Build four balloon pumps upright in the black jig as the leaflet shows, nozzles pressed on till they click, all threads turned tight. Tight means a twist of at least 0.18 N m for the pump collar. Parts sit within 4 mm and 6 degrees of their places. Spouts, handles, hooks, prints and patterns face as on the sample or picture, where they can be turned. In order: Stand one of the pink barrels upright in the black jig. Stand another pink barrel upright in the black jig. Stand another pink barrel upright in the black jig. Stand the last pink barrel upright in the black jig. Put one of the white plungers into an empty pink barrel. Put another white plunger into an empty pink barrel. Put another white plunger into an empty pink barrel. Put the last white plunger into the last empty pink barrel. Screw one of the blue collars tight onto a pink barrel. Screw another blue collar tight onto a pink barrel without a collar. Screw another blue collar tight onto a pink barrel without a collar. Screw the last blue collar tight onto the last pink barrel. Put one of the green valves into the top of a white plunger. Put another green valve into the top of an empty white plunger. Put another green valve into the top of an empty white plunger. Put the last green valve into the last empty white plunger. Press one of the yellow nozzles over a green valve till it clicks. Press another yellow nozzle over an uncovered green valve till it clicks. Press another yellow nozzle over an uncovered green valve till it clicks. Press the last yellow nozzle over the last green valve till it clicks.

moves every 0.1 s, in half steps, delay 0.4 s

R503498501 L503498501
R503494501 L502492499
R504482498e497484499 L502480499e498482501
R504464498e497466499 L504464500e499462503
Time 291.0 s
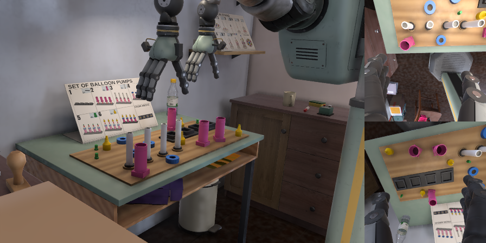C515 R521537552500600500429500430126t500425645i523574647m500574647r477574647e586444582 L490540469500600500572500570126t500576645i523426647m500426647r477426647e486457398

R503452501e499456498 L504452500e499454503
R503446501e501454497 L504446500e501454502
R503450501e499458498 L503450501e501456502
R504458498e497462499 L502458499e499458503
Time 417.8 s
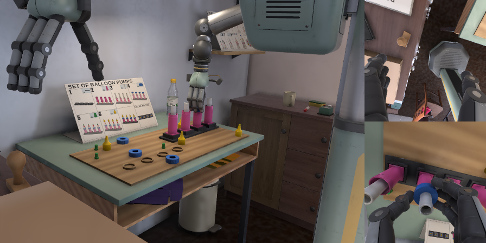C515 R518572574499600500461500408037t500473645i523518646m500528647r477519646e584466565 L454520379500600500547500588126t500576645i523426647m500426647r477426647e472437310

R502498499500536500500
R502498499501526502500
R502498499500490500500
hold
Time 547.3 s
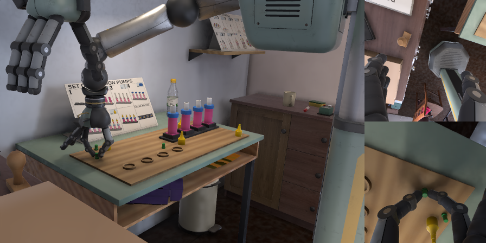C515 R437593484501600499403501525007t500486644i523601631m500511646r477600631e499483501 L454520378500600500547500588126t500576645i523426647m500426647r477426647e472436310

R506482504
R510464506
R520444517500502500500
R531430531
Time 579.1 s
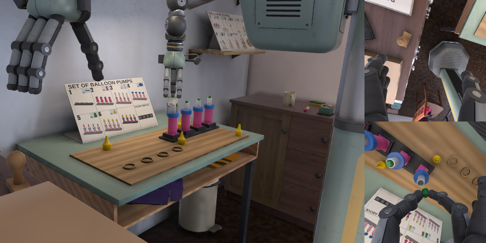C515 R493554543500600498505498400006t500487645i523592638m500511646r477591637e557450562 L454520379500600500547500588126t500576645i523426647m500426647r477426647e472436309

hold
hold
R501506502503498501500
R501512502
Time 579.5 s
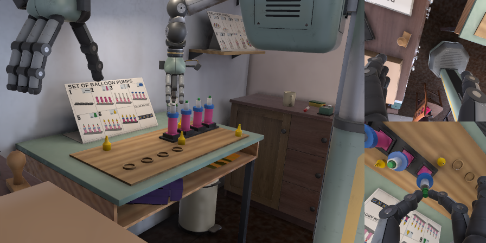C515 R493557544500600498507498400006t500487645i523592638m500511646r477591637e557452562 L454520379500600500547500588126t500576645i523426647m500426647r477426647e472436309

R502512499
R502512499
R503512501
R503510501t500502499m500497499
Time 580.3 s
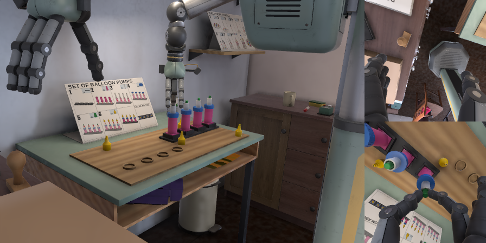C515 R493561544500600500508500400006t500487645i523592638m500511646r477591637e556454562 L454520379500600500547500588126t500576645i523426647m500426647r477426647e472436309

Rt500499500m500502501
Rt500496500m500504501
Rt500492500i500504497m500508501r500504498
Rt500494500i500507495m500509501r500507495
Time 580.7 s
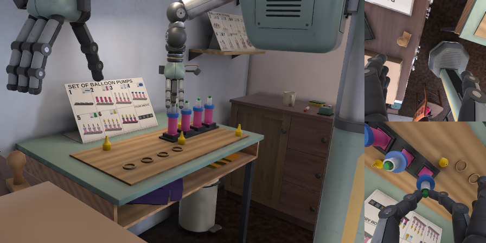C515 R493561544500600500508500400008t500486645i523592638m500512646r477591637e556454562 L454520379500600500547500588126t500576645i523426647m500426647r477426647e472436310

Ri500508493m500508501r500508494
Ri500507494m500502500r500506495
Rm500499500r500505496
R502496499
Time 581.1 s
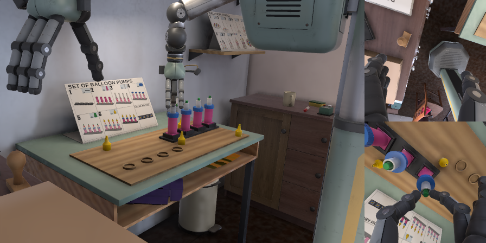C515 R493562544500600500508500400017t500482645i523593637m500516646r477594636e556454562 L454520379500600500547500588126t500576645i523426647m500426647r477426647e472436310

R501492497i500502499m500498500
R498480496
R488470490
R468466476
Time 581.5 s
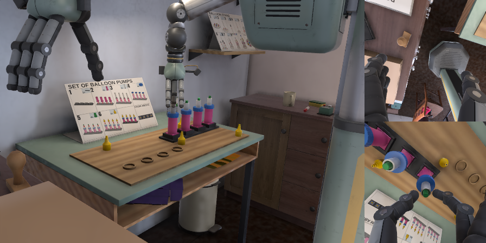C515 R493562544500600500508500400023t500479645i523601630m500520647r477601630e556454562 L454520379500600500547500588126t500576645i523426647m500426647r477426647e472436309

R445472460500498500500t500498500m500502500
R429488451e422492469
R422506445500498500500e411498459
R423516444500498500500
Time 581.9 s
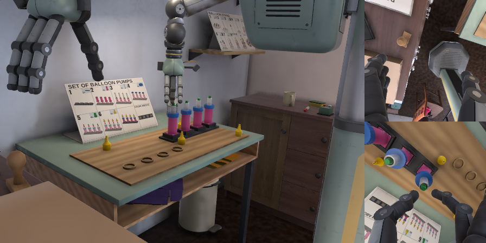C515 R490556541499600500508500400022t500479645i523603629m500519647r477602630e553452561 L454520379500600500547500588126t500576645i523426647m500426647r477426647e472436309

R422522442500498500500
R423526444
R423530444501498502500
R427532447
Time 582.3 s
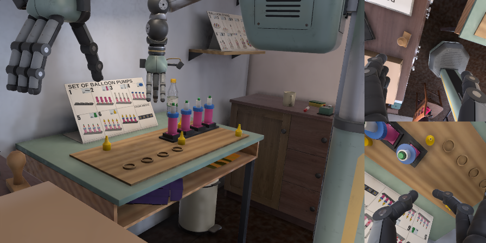C515 R475556531500600499509499400025t500478645i523603629m500521647r477602629e540451556 L454520379500600500547500588126t500576645i523426647m500426647r477426647e472436310

R427536447501498502500
R431542451
R438546457501498502500
R453544468
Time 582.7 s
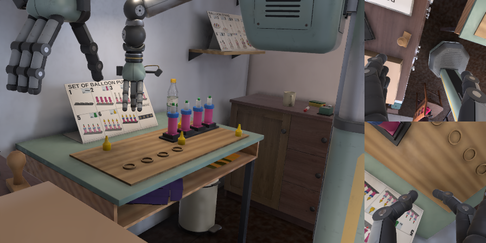C515 R458562518500600499510499401026t500477645i523603629m500521647r477602630e522456543 L454520379500600500547500588126t500576645i523426647m500426647r477426647e472436309

R469540478499498503500
R486534489
R496522497
R500508500
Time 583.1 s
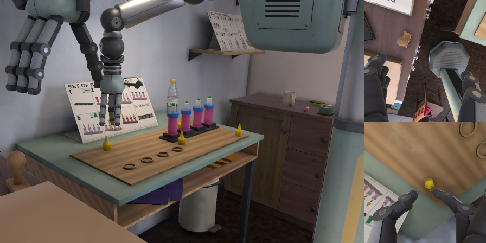C515 R443572508501600500511500401026t500477645i523603629m500521647r477602630e508465527 L454520378500600500547500588126t500576645i523426647m500426647r477426647e472436309

hold
hold
R504510500
R504522500502500499500t500503500m500498500
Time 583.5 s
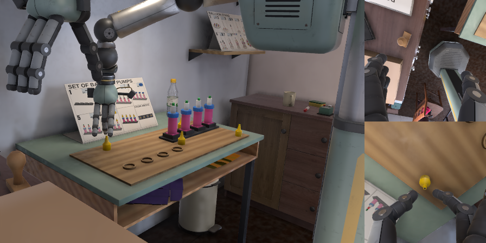C515 R440579506500600499512499401026t500477645i523603629m500521647r477602630e504471519 L454520379500600500547500588126t500576645i523426647m500426647r477426647e472436310

R504534500t500506500m500494500
R501536502
R503528501t500506500m500494500
R503516501t500506500m500494500
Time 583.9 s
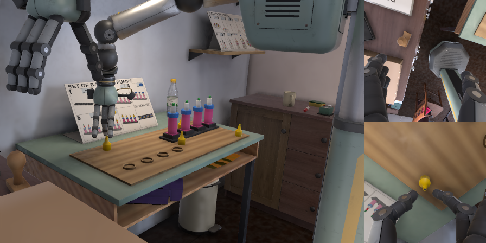C515 R440581505500600499512499401026t500477645i523603629m500521647r477602630e504472519 L454520378500600500547500588126t500576645i523426647m500426647r477426647e472436309

R503508501t500502499m500498499
Rt500505498i500498501m500492497r500499501
Rt500506497i500497503m500491496r500497503
Rt500506498i500495504r500496503
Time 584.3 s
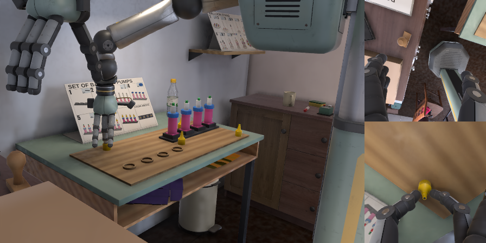C515 R440588505501600500512500401013t500484645i523603629m500515647r477602630e503477515 L454520378500600500547500588126t500576645i523426647m500426647r477426647e472436309

Ri500494505m500492497r500496503
Ri500497503r500497502
Rr500495504
hold
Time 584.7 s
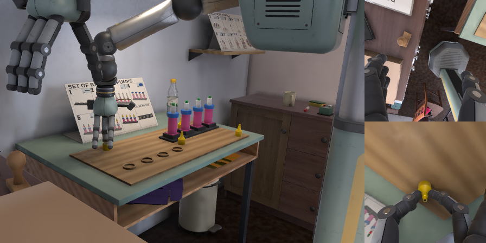C515 R440588505500600500512500401009t500486645i523601631m500512646r477601631e503478515 L454520378500600500547500588126t500576645i523426647m500426647r477426647e472436309

R504498500
R505486502
R510472506e506476517
R523454515498500501500t500506498i500500499m500490496r500499501e514458542
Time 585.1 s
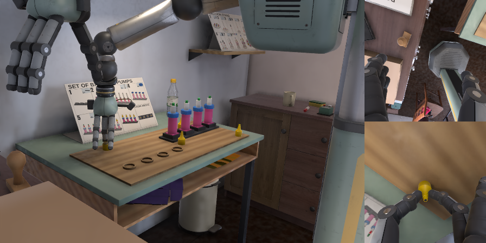C515 R440588505500600500512500401009t500486645i523595636m500512646r477596635e503478515 L454520378500600500547500588126t500576645i523426647m500426647r477426647e472436310

R539440525m500489496r500498501
R553434534t500507497i500499501m500487495
R562434540497500499500
R566438543t500509497i500501499m500485494r500496503
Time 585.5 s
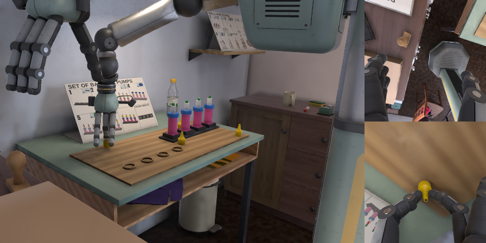C515 R441584506500600500512500401008t500486644i523596635m500512646r477593637e504475517 L454520378500600500547500588126t500576645i523426647m500426647r477426647e472436310

R568440547t500510496i500499500m500484493r500494504
R570444548i500498501m500483492
R571446549497500499500t500512495i500495503m500482491r500497502
R570448548i500493504m500481491r500497501
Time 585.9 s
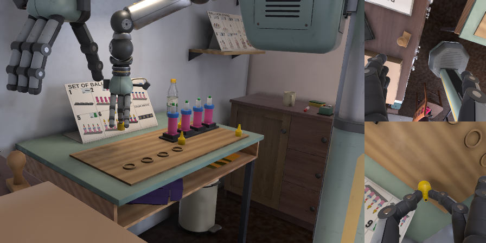C515 R452570514500600499512499401007t500487644i523593637m500512646r477591638e513464534 L454520379500600500547500588126t500576645i523426647m500426647r477426647e472436309

R573450549497500499500e570462541
R573452549i500493504r500497501e572468538
R574456550497500499500i500494503r500495502e575480534
R574468550e575486530
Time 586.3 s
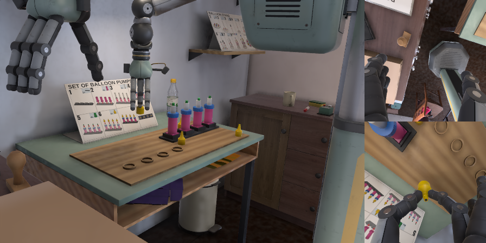C515 R467558525499600498512498401007t500487644i523590639m500511646r477586642e528455548 L454520378500600500547500588126t500576645i523426647m500426647r477426647e472437309

R571480549
R556500537499500498500i500497501r500498501
R537518524
R520522513499500498500
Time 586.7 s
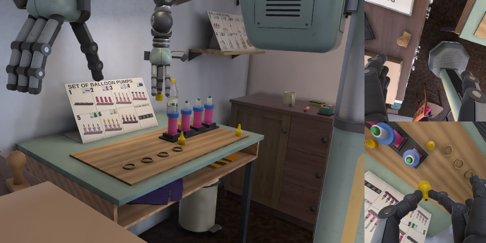C515 R483548536499600497512497401007t500487644i523581644m500511646r477581644e546448558 L454520379500600500547500588126t500576645i523426647m500426647r477426647e472436309

R507518505
hold
hold
hold
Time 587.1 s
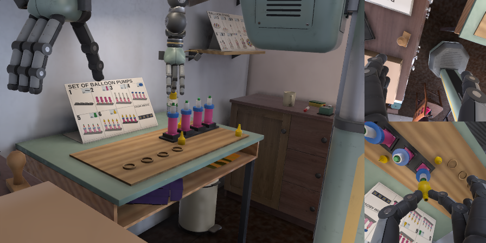C515 R493549543500600496512496401007t500487644i523578645m500511646r477578645e558448562 L454520379500600500547500588126t500576645i523426647m500426647r477426647e472436309

hold
R502502499498500501500t500514494m500478489
R500504500494500501500t500517492m500474486
R500508500494500501500m500473486
R500510500496500500500t500514493m500477488r500499500
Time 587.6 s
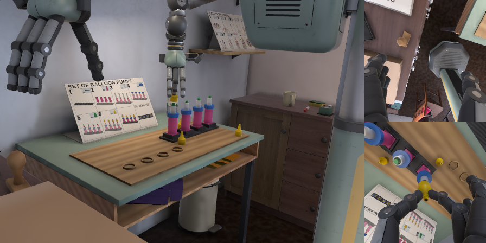C515 R493551544500600496512496401007t500487644i523578645m500511646r477578645e559450563 L454520379500600500547500588126t500576645i523426647m500426647r477426647e472436309

R502512499t500509496i500499501m500485493r500499501
R502514499498500501500t500506498m500488495
R502518499
R503518501m500487495
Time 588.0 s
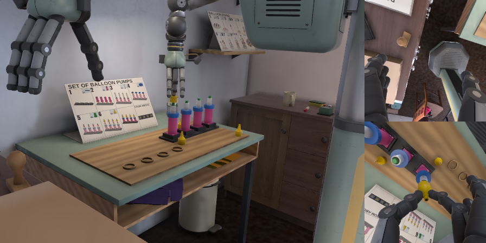C515 R493552544500600493512493401006t500488644i523578645m500511646r477578645e559450563 L454520379500600500547500588126t500576645i523426647m500426647r477426647e472436310

R505518502t500508497m500486494
R506524504t500510496i500501499m500483493r500500499
R506528504t500511495m500480491
R509530505t500514494m500475488
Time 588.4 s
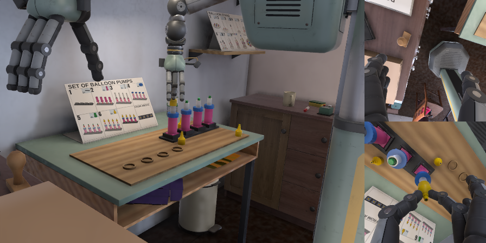C515 R493555544500600491512491401007t500487645i523577646m500512646r477577646e559452563 L454520379500600500547500588126t500576645i523426647m500426647r477426647e472436310

R509530505m500476489r500502499
R509534505t500509497i500504498m500481493r500505498
R509534505t500505499i500508497m500487496r500508497
Rt500503499i500511495m500490497r500511495
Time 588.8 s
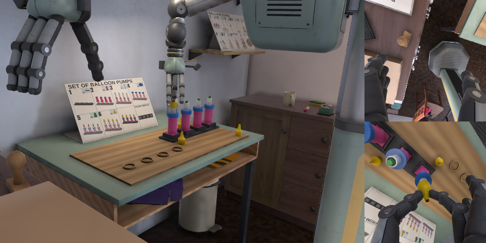C515 R493557544499600491513491401007t500488644i523577645m500513646r477577645e558453563 L454520378500600500547500588126t500576645i523426647m500426647r477426647e472436310

Ri500510494r500510494
Ri500507495m500489498r500508495
R510530502i500506496r500506496
R507520501
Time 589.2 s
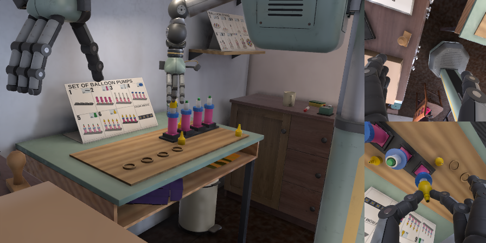C515 R493558544499600491513491401008t500489643i523581643m500514646r477581643e559454563 L454520378500600500547500588126t500576645i523426647m500426647r477426647e472436310

R506510499t500502500i500503498r500502498
R503504496t500499501i500503498m500493499r500503497
R503498496t500493501i500506495m500501500r500506495e495492498
Rt500489502i500507494m500507501r500508494
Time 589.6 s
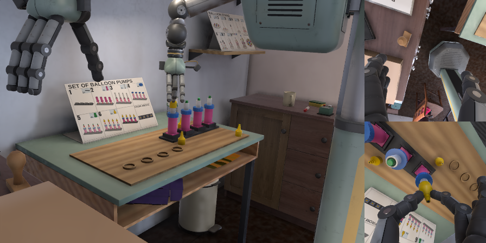C515 R493558544499600490513491401009t500489643i523592637m500515645r477592637e559454563 L454520378500600500547500588126t500576645i523426647m500426647r477426647e472436310

Rt500489502m500508501
Rt500490502r500504497
R504498498t500491501m500503500
R504486500t500492501m500501500
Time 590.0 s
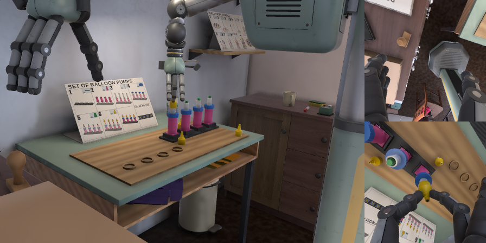C515 R493557544500600491512491401011t500486643i523598633m500514646r477597633e558453563 L454520379500600500547500588126t500576645i523426647m500426647r477426647e472436310

R505472502t500493501i500504496
R515450508t500499501
R529436514t500502500
R554444527t500504500
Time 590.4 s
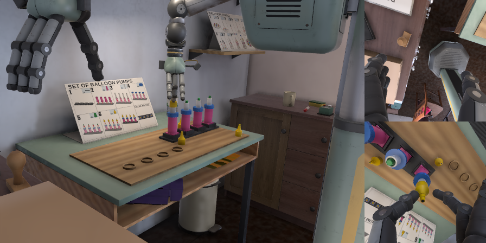C515 R493557544500600491512491401025t500479644i523599633m500521647r477603629e558453563 L454520379500600500547500588126t500576645i523426647m500426647r477426647e472436309

R574462537
R584482543
R585500545e581506502
R582518544
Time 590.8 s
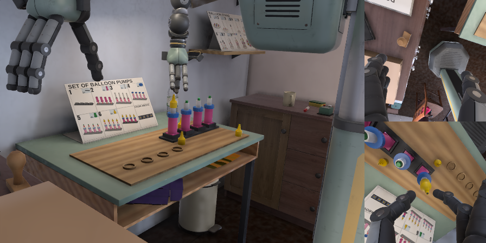C515 R496547546500600491512491401030t500474645i523599632m500521647r477603629e564449564 L454520379500600500547500588126t500576645i523426647m500426647r477426647e472436309

R572532538
R548544525
R527544514
R511526504
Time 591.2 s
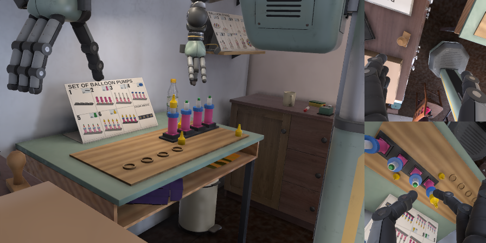C515 R516543556499600491512491401027t500477645i523599633m500521647r477603629e588450565 L454520379500600500547500588126t500576645i523426647m500426647r477426647e472436310

R504508500
hold
hold
hold
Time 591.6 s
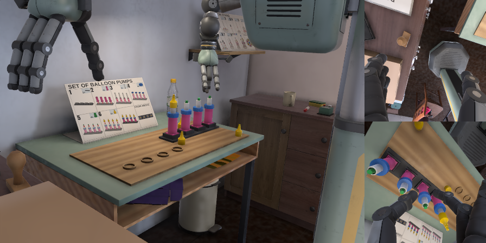C515 R524551561500600491513491401027t500477645i523599633m500521647r477603629e593454565 L454520379500600500547500588126t500576645i523426647m500426647r477426647e472436310

hold
R499500498
hold
hold
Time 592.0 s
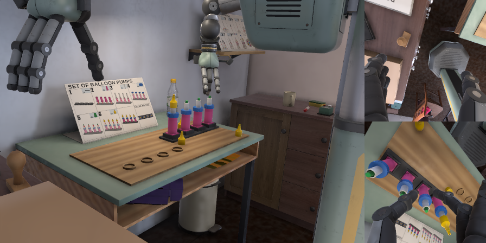C515 R525552562500600491512491401026t500477645i523599633m500521647r477603629e593454565 L454520379500600500547500588126t500576645i523426647m500426647r477426647e472436310

hold
B496498500
B486494499
B475489498
B471488497
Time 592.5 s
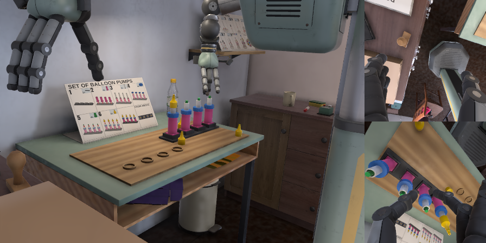C515 R525552561500600491512491401026t500477645i523599633m500521647r477603629e593454565 L454520379500600500547500588126t500576645i523426647m500426647r477426647e472436310

R509496500 B478491498
hold
hold
hold
